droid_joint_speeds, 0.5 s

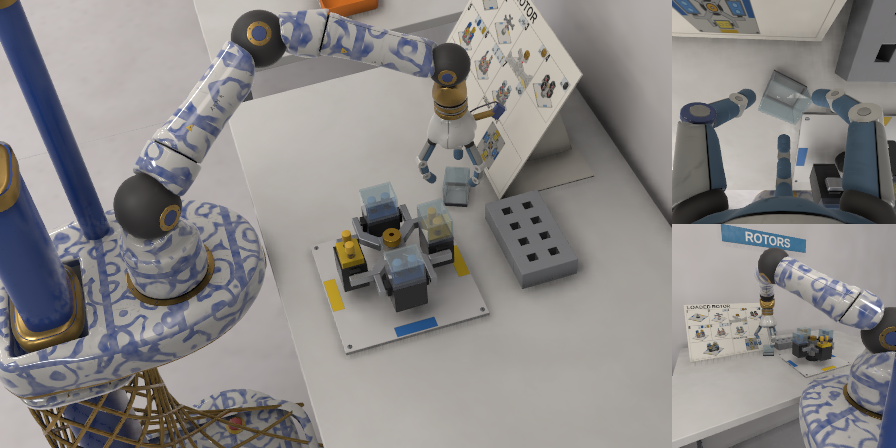R joints -38 59 -59 76 50 71 96, 617 62 970, 1 -1 -100, -48 -88 0, 72, tips 0 -44 147, 38 22 147, -38 22 146. Torso joints 582. Base. Camera 187 -1286 2358, 10 68 -73, 96 -26 -11

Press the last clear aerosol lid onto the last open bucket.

[0.05, 0.05, 0.05, -0.05, 0.00, -0.01, -0.07, 0.63, 0.000, 0.025, 0.000, -0.020, -0.012, -0.001, 0.021, -0.013, 0.000, 0.000, 0.000, 0.000, 0.000]
